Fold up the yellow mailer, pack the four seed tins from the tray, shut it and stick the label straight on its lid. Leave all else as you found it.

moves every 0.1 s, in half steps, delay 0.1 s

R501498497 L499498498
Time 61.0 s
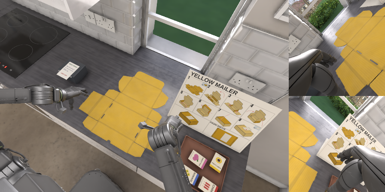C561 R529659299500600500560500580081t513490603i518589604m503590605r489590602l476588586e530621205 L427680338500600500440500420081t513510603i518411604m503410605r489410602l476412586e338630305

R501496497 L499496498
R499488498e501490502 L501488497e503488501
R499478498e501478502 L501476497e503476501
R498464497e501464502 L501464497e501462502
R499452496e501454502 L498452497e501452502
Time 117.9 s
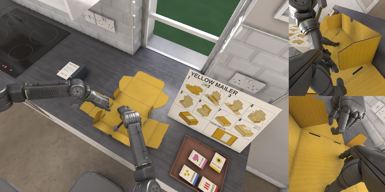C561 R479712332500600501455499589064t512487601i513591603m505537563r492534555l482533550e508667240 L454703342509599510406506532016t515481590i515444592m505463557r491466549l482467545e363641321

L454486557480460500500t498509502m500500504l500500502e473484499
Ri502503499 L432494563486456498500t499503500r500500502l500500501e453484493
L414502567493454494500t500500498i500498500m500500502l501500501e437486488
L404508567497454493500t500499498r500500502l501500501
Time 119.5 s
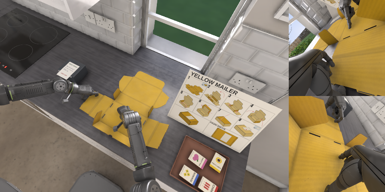C561 R478712332500600502455498589064t512487600i513590603m505537563r492534555l482533550e508667240 L431713362514599503404515476032t511491591i513431591m505463562r491466555l482467550e349644315

L507494497
L505486497t503500500
L507478497e495482504
L509472496501500497500t504499500
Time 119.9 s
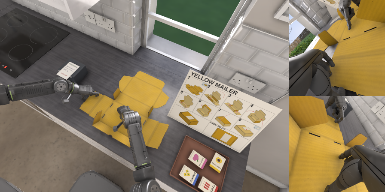C561 R478712332500600502455498589064t512487600i513590603m505537563r492534555l482533550e509667240 L431712361514599503404515477033t510492591i513431591m505463562r491466555l482467550e348643316

L513466494502500495500
L516462492503500492500t505498499
Ri503503498 L524458489501500488500t506497499
L529458486502500486500
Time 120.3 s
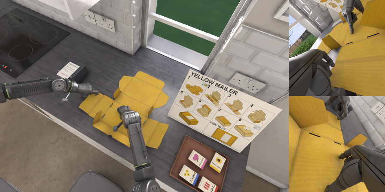C561 R478712332500600502455498589064t512487600i513590603m505537563r492534555l482533550e508667240 L432706361517598505404518477034t510493592i513431591m505463562r491466555l482467550e346640316

L530464484502498486500t507496498
L528470485503498488500
L507482497501500493500
Ri504504498 L482498513498500501500t506498499
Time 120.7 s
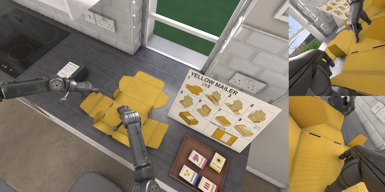C561 R478712332500600502455498589064t511487600i512590603m505537563r492534555l482533550e508667240 L435700359524597506406525477031t512490591i513431591m505463562r491466555l482467550e344639316

L461532525497500508500
L452560529497498512500t498502500
L466576518496500515500t496502500
L489572505497500512500e526520503
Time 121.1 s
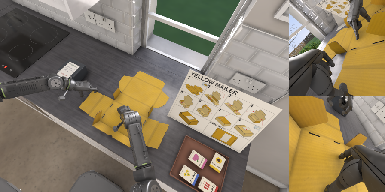C561 R479712332500600501455499589064t512487601i513591603m505537563r492534555l482533550e508667240 L430706362520598505405520477030t516489590i513431591m505463562r491466555l482467550e345642315

L515550491498500510500t498501500
L533522485t499501500
L531488486
L522460490
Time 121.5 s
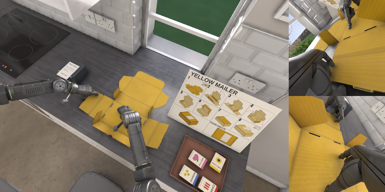C561 R479712332500600501455498589064t512487600i513590603m505537563r492534555l482533550e508667240 L431713361515599503404515477031t513490591i513431591m505463562r491466555l482467550e349643316

Ri502504498 L521438488501500497500
L526424485502500495500
L541420479503500492500
L553420471501500488500
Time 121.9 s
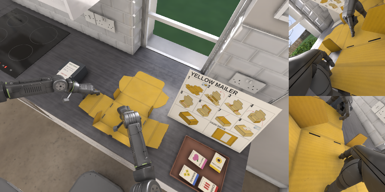C561 R479712332500600501455499589064t512487600i513590603m505537563r492534555l482533550e508667240 L435703359516599504404517476032t513491591i513431591m505463562r491466555l482467550e347637317

L563424466502500486500
L569430463503500483500e512482512
L569448463504500485500
L565462465502500486500
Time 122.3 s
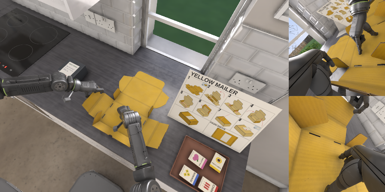C561 R478712332500600501455499589064t512487600i513590603m505537563r492534555l482533550e508667240 L446690354524597506406525477032t512491591i513431591m505463562r491466555l482467550e348634319

L556474469502500490500
L545474474
L524464489t502500500m500501500
Ri503504498 L504448500
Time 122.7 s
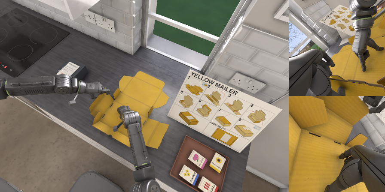C561 R478712332500600501455499589064t512487600i513590603m505537563r492534555l482533550e508667240 L455685349529595508407530477032t511491591i513431591m505463562r491466555l482467550e351635320

L494434505498500501500t502500500
L493430503
L497448504499500503500
Ri503504498 L501472502
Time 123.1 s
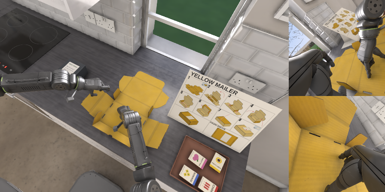C561 R479712332500600501455499589064t512487600i513591603m505537563r492534555l482533550e508667240 L454674349529595507407530477032t513491591i513431591m505464562r491466555l482467550e349630321

Lt499500500
hold
L500500500
hold
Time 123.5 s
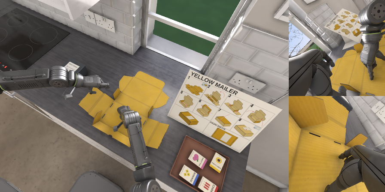C561 R479712332500600501455499589064t512487600i513591603m505537563r492534555l482533550e508667240 L454672349528596507407529477032t513491591i513431591m505464562r491466555l482467550e350630321

Ri503504498 L509504509498506505500t500495499i500505500
L524510522498518514500
L538514533499528521500t501495500i501505500
L545518539499534525500t501496500i501505500
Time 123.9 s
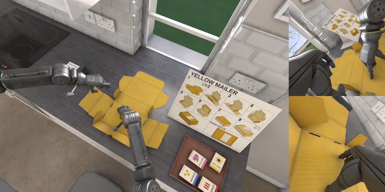C561 R479712332500600501455499589064t512487600i513591603m505537563r492534555l482533550e508667240 L457673352522597504404523484025t513487590i513435591m505464562r491466555l482467550e356629323

L545520539502536523500
L542528538508538521500t500498500
L538536538514538516500t500498500i500501500e587506507
L532544536519538509500
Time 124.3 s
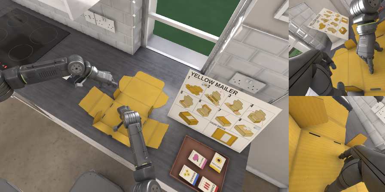C561 R479712332500600501455499589064t512487601i513591603m505537563r492534555l482533550e508667240 L464678358511599503401510506020t513483590i514439591m505464562r491466555l482467550e372631326

L525550535526536503500t500501500i500502500
L520554533529536500500t501496499i501506498m500500498r500500498l501500499
L517554532530534497500t500499500i500501500m501500500r500501500l501500500
L517556532529534495500i499498500m500500501
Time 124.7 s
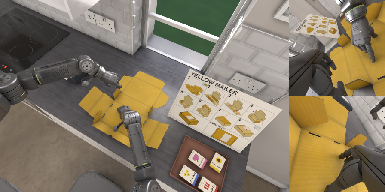C561 R479712332500600501455499589064t512487601i513591603m505537563r492534555l482533550e508667240 L468686364512598516404507529015t514481590i515443590m505464561r491466555l482467549e381635325

L513546527524528495500i499496501m500500501r500500501l500500501
L508530516t500501500
L503512507508508498500
hold
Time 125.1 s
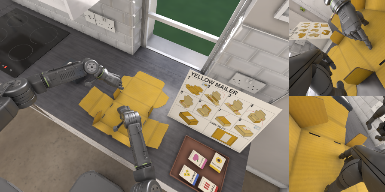C561 R479712332500600501455499589064t512487601i513591603m505537563r492534555l482533550e508667240 L470692368517596524409505541018t513482590i514439591m505464563r491466556l482467550e387638323

Ri502503498
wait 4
L497502499
hold
hold
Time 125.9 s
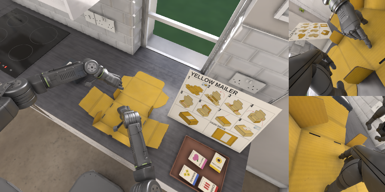C561 R479712332500600501455499589064t512487601i513591603m505537563r492534555l482533550e508667240 L470692368517595525409505541018t513482590i514439591m505464562r491466556l482467550e386638323

hold
L503522501t500498500i500502500
L506544499t501495500i501505500
L506552499
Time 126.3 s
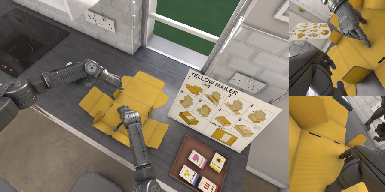C561 R479712332500600501455499589064t512487601i513591603m505537563r492534555l482533550e508667240 L470695368517595525409505541016t514480590i514441591m505464562r491466556l482467550e387640323

L504546498i501505500
L500530500i500505500
Lt500499500
Lt500498500i500505500
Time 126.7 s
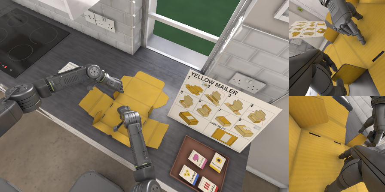C561 R479712332500600501455499589064t512487601i513591603m505537563r492534555l482533550e508667240 L470701368517595525409505541009t514477590i515447591m505464562r491466556l482467550e390643321

Lt500497500i500505500
Lt500496500
Li500505500
Ri502503498 Lt500497500i501505500
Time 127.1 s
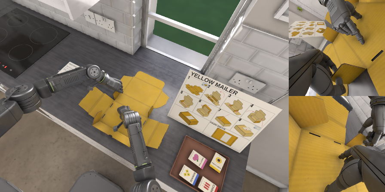C561 R479712332500600501455499589064t512487601i513591603m505537563r492534555l482533550e508667240 L470701368517595525409505541003t514473590i515452592m505464562r491466556l482467550e390643321

Lt500497500i501505500
Lt500496500i501504500
Lt500501500i500501500
Lt501496497i501504497m500500499r500500499l500500499
Lt502489493i502510492m500500497r500500497l500500498
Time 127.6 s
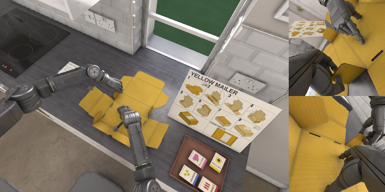C561 R479712332500600501455499589064t512487601i513591603m505537563r492534555l482533550e508667240 L470701368517595525409505541000t515470590i517458591m505464562r491466555l482467550e390643321

Lt502482488i503515487l501500498
Lt502482489i503515488m500500497l501500498
L498496496t502482490m500500497r500500498l501499498
L493492490503500501500t502487493i503512492r500500498
Ri503504498 L488488479504500500500t501492496i501508495m500500497r500500498l500500498
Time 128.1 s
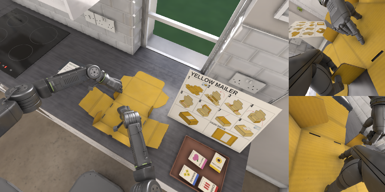C561 R479712332500600501455499589064t512487601i513591603m505537563r492534555l482533550e508667240 L470701367517595525409505541000t514469590i516458591m505463558r491466552l482466547e389643321

Ri503504498 L484486470505500497500i502509494r500500498l500500498e445490510
L478490462507500497500t502491495m500500497r500500498
L475492456507500497500t502489494i502511492r500499498l500499498
L472500449507500497500t503486492i503513490m500500498r500499498
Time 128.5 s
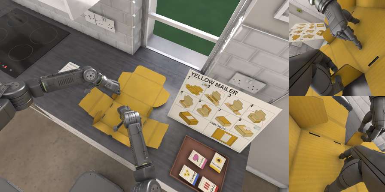C561 R479712332499600501455499589064t512487601i513591603m505537563r492534555l482533550e508667240 L467699362518594530409504541000t514469590i516458591m505463554r492466549l482466545e378641323

L470506446507500497500t503485491i503515489m500499498
L471516447507500497500t504483489i504516487r500499499l500499499
Ri502503498 L472524449507500497500t505481488i505518485r500499499
L476530454507500497500i504518485
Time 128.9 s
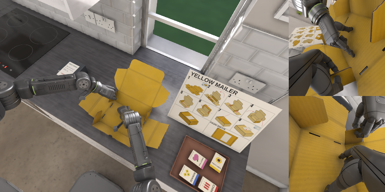C561 R479712332500600501455499589064t512487601i513591603m505537563r492534555l482533550e508667240 L463699354520592534409504541000t513469590i516458591m505462552r492465548l482465543e368641322

Ri502503498 L479534459507500497500r500499499
Ri502503498 L483536468505502497500
R500518496i502503498 L486534476505502497500
R500494496i502503498 L489532481504500498500
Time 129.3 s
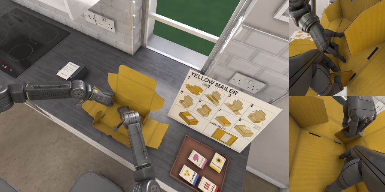C561 R478712332500600501455499589064t512487601i513591603m505537563r492534555l482533550e508667240 L459704348522590538409505542000t513469590i516458591m505462552r492464547l482465543e363643321

R500466496i502503498 L491528486504500498500
R501430497i502503498 L494520492
R501400497t499501502i500502499
R504382494500498500500t498503503i499499500
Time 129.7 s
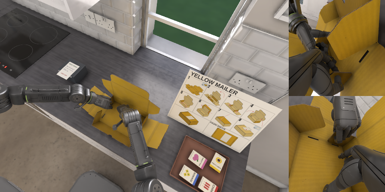C561 R479703332500600500455500589065t515486601i514591603m505537563r492534555l482533550e511665240 L458706347523589540409505542000t513469590i516458592m505462551r492464547l482465543e361644320

R508378485502496504500
R522398457510490511500t498501501i499500500
R539430424517484518500e565494421
R553464398523478525500
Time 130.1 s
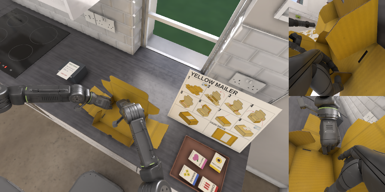C561 R481685326495600505451494587061t513489603i513588604m505537563r492534555l482533550e518661236 L458706347524589540410505542000t513469590i516458592m505462551r492464547l482465543e361644320

R560488383526474527500
R562500378527474529500
R559504386527476529500 L499506498
R543504418518482520500
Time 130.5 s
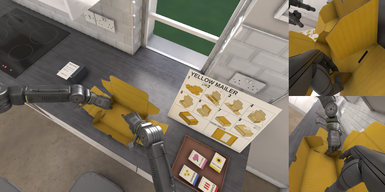C561 R491684307478596518442472576061t512489603i513589604m505537563r492534555l482533550e528662211 L459706346523589540409505542000t513469590i516458592m505462551r492464547l482465543e361644320

hold
R508502485504496505500
R501500497
hold
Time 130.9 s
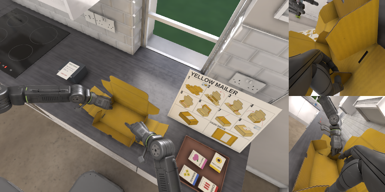C561 R494684302472594522440466572061t512489603i513589604m505537563r492534555l482533550e529662205 L459706346523589540409505542000t513469590i516458592m505462551r492464547l482465543e361644320

hold
Rt505503501i500502499m500500501
Rt529521502i502508497m500501513r500499506l501499501
Rt548546491i505521488m498522537r498507528l500499512
Rt544568474i508529480m498566537r496541545l494519534
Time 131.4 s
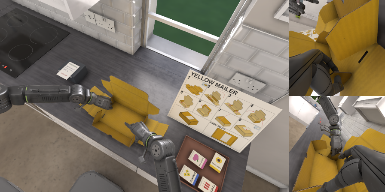C561 R494684302472594522440465572047t541508604i515597601m505539580r492533565l482532553e529662205 L459706346523589540409505542000t513469590i516458592m505462551r492464547l482465543e361644320

Rt513574461i508523481m499583513r492578527l485555530
Rt489555468i505514486m501570485r495576501l483566510
Ri502505495m501534480r499545485l489548491
Rt488512492i501503496l496522486
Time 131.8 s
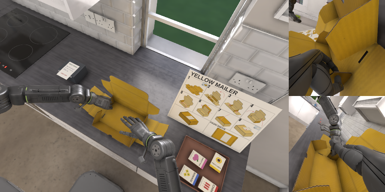C561 R494684302472594522440466572028t554582565i522619584m504626589r485613590l466595580e529662205 L459706346523589540409505542000t513469590i516458592m505462551r492464547l482465543e361644320

Rt493506497r500508492l500508492
R494520501498502505500
R488554503497502517500
R481584507498502528500
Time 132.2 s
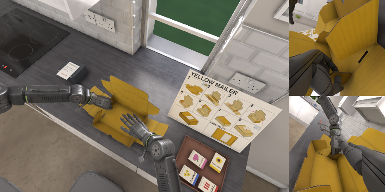C561 R493687302469593521441464573025t547587562i523620581m504629586r485621582l466603572e528663204 L459706346523589540409505542000t513469590i516458592m505462551r492464547l482465543e361644320

R479598508499504531500
R480594505499504527500
R486580502500504518500
R492560502
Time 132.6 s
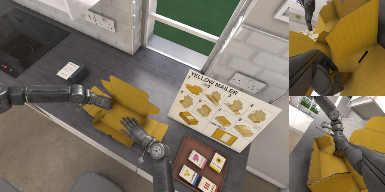C561 R490702303455587521449456574025t547587562i523621581m504629586r485621582l466603572e520671205 L459706346523589540409505542000t513469590i516458592m505462551r492464547l482465543e361644320

R496542500500500504500
R498528501
R502516504
R504512509
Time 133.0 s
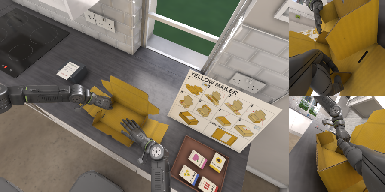C561 R489707304453586521450455574025t548587562i523621581m504629586r485621582l466603572e518673206 L458706346523589540409505542000t513469590i516458592m505462551r492464547l482465543e361644320

R509514515
R509516520t498500501
R511516524
R512520525 Lt506481488i504517484
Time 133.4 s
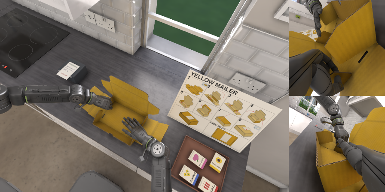C561 R491707307454586521450456574025t547587562i523621581m504629586r485621582l466603572e518673210 L458706346523589540409505542000t513469590i516458592m505462551r492464547l482465543e362644320

R515522528502500499500t498501500
R517524532505500497500t498501500
R517526532507500497500
R516526530509500496500t500500501
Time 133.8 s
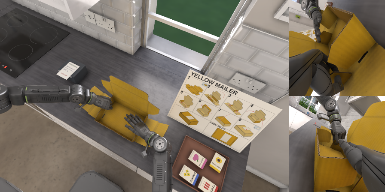C561 R494709313455587521449456574024t544588562i523621581m504629586r485621582l466603572e517672216 L459707346523589540409505542000t514469590i516458592m505462551r492464547l482465543e362644320

R515526526t502499501
R509522520507500497500t501499500
Rt499500500
Rt502499500
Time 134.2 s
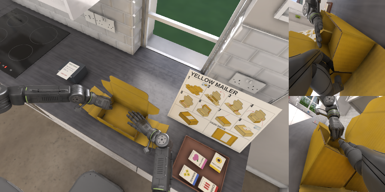C561 R497711317457587523448455572024t544588563i523621581m504629586r485621582l466603572e515672220 L458707346523589540409505542000t514469590i516458592m505462551r492464547l482465543e361644320

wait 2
Rt503499500
Rt503499500 Lt504485492i503514489m500500501
Rt503499500 L500504500t502495498i501505497
L500502500t500501500i500499500m500500501
L500500500t500502500m500500501
Rl500501500 L500496500t500502500i500498501m500501500
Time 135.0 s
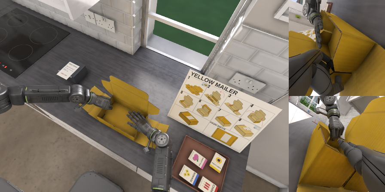C561 R497711317458588524447455572025t547587563i523621581m504629586r485621582l466603572e515672220 L458707346523589540409505542000t514470590i517457592m505462552r492464547l482465543e362644320

Lt500502499i499497500m500501500
L500490500t500506501i499493500m500500501r500501501l500501501
Rl500501499 L497466495t500510501i498487500m500501505l500500502
L495440489498498501500t500509500i498487500m500501507r500502505l500501503e482468509
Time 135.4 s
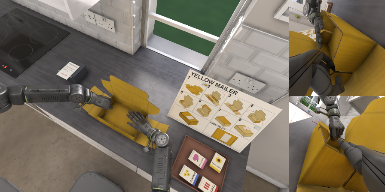C561 R497711317458588524447455572025t548587563i523621581m504629586r485621582l467604571e515672220 L458705346523589539409505542005t513475591i516452592m505462552r492465548l481465543e361643320

L488424484488494503500t501504500m500501507r500501504e476456511
Rl500499501 L481422483478488506500m500500505l501502504e476458509
L474432483468482506500t500499500m500500504r500500502
L473444486461478507500l501501503
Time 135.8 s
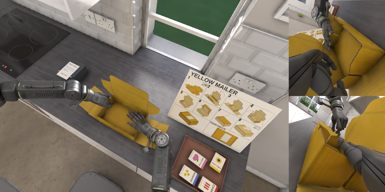C561 R497711317458588524447455572025t548587563i523621581m504629586r485621582l467604570e515672220 L456694344520592534407506537016t514481591i514441592m505464560r492466552l482467547e356636321

Rl500499501 L472454487460476508500r500500502
Rt500500499l500498501 L473458489458474509500r500500502
Rl500498501 L471460489458474509500l500500501
Rl500499501 L473464489460476508500r500500502
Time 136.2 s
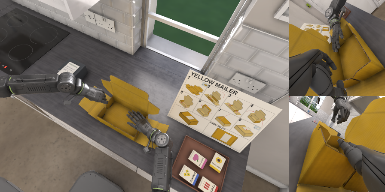C561 R497711317458588524447455572024t547587562i523621581m504629586r485621582l467603571e515672220 L450686341512598513403509522016t514480591i514441592m505464562r492466554l482467550e353633321

Rt500500501 L481474491471484505500
Rl499499501
Rl499499502
Rt501499500l499499502
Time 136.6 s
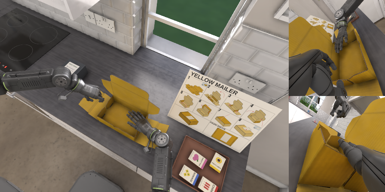C561 R497711317458588524447455572024t546588562i523621581m504629586r485621582l467602572e515672220 L447682340509600499401509512016t514480591i514441592m505464562r492466556l482467550e351631321

Rt502499500l500499501
Rl500500499
R498512496t502499500l500500499
hold
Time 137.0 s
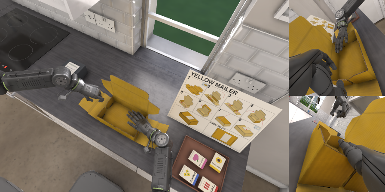C561 R497711317458588524447455572025t546587562i523621581m504629586r485621582l466602573e515672220 L447682340509600499401509512016t514480591i514441592m505464562r492466556l482467550e351631321

Rl500500501 L503498496
Rt500500501
hold
Rt501500501l500501499
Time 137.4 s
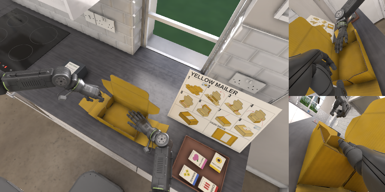C561 R497711317458588524447455572025t546587563i523621581m504629586r485621582l466603572e515672220 L447682340509600499401509512016t514480591i514441592m505464562r492466556l482467550e352631321

Rl501500500
Rl500499500
Rl500499500
Rt502499500l499501499
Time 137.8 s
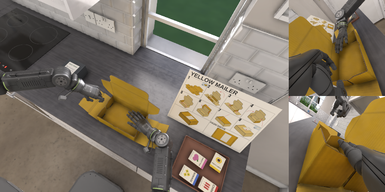C561 R497711317458588524447455572025t546587563i523621581m504629586r485621582l467602572e515672220 L447682340509600499401509512016t514480591i514441592m505464562r492466556l482467550e352631321

Lt500501501i500499502m500500501
Lt501506508i500491509m499499513r500501505l500500502
Lt501518513i501480513m498484533r499497525l501502514
Rt501500499 Lt500525511i502477509m498463539r497470544l498487535
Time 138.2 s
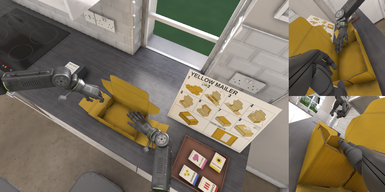C561 R497711317458588524447455572025t547587563i523621581m504629586r485621582l466604571e515672220 L447682340509600499401509512029t515487599i514430602m504462578r492468564l483469554e352631321

Rl500499501 Lt500523505i504483503m499455528r495446539l494458537
Lt498513500i503492500m500466510r497449519l494448521
Rt501500500 Lt498506499i502495500m500481501r501474502l495461502
Rl499500499 Lt499502499m500489499r502489498l500484495
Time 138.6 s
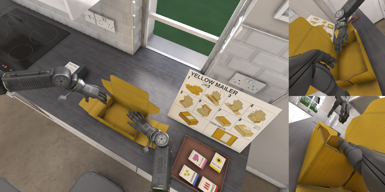C561 R497711317458588524447455572024t547588562i523621581m504629586r485621582l467603572e515672220 L447682340509600499401509512081t513509604i517412605m503417605r488415603l476420590e352631321

Lm500494500l500492496
hold
Rt501499501l500499500
Rl500500501
